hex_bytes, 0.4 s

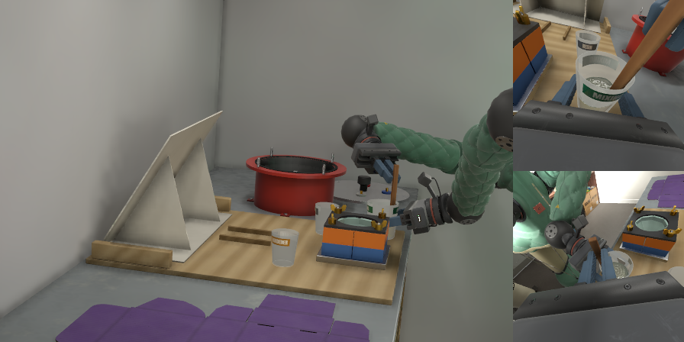R 357 421 2020, 33 38 -86, -93 -2 -37, 11. L 331 523 1992, -89 32 31, 33 0 94, 68. Base. Camera 576, 1 21 98, 100 -7 0

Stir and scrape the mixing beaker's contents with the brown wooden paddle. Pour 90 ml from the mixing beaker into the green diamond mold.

7F4A9782480B7F7809FF97F67FE8188008008006B08038007FE
